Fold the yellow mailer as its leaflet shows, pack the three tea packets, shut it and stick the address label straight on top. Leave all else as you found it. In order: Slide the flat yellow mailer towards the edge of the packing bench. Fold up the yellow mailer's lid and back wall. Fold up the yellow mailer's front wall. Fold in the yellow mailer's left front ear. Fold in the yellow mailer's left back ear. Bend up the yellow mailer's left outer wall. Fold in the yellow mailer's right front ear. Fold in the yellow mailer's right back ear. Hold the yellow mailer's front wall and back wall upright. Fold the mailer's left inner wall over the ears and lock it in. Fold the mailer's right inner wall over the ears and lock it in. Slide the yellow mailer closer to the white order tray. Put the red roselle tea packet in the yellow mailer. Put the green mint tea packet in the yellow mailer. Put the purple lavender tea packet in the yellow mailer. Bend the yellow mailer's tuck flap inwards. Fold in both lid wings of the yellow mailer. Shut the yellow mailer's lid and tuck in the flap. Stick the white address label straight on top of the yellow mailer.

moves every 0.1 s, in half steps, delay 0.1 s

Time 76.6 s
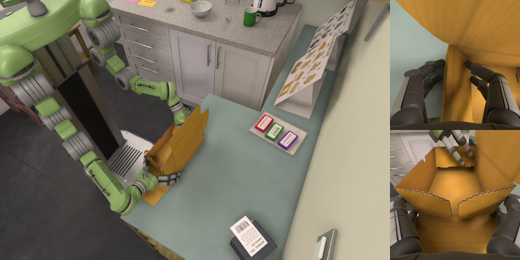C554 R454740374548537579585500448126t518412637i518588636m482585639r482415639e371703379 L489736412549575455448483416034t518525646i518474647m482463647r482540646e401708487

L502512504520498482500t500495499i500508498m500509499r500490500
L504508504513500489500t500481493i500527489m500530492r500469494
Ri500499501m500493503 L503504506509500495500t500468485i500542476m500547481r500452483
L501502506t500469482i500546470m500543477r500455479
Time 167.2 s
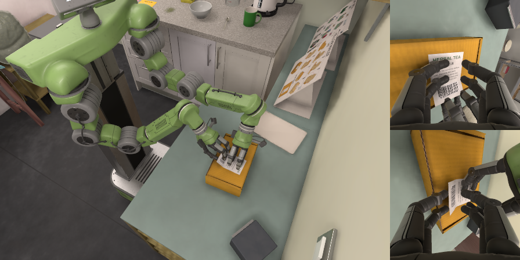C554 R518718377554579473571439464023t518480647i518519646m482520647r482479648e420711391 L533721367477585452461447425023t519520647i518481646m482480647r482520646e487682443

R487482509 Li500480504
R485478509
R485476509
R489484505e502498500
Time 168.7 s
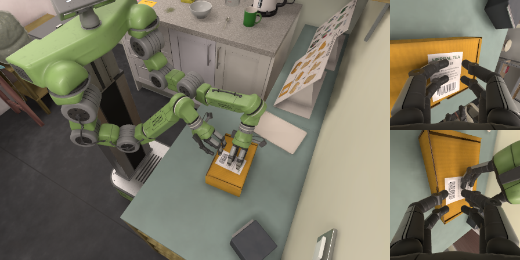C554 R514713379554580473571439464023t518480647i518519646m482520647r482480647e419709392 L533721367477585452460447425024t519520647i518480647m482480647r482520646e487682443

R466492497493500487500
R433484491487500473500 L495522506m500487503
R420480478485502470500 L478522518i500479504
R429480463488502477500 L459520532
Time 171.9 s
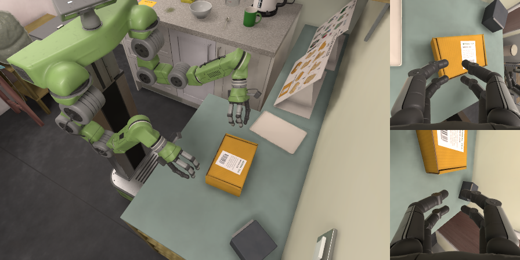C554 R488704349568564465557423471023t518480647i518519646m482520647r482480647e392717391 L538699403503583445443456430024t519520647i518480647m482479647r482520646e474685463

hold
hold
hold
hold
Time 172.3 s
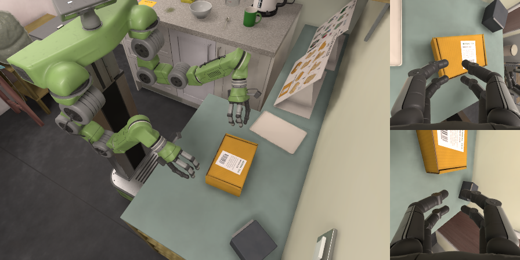C554 R487704349568564465557423471023t518480647i518519646m482520647r482480647e392717391 L538699404503583445443456430024t519520647i518480647m482479647r482520646e474685464

hold
hold
hold
hold
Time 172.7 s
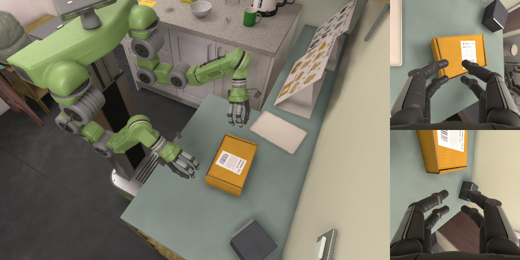C554 R487704349568564465557423471023t518480647i518519646m482520647r482480647e392717391 L538699404503583445443456430024t519520647i518480647m482479647r482520646e474685464

done
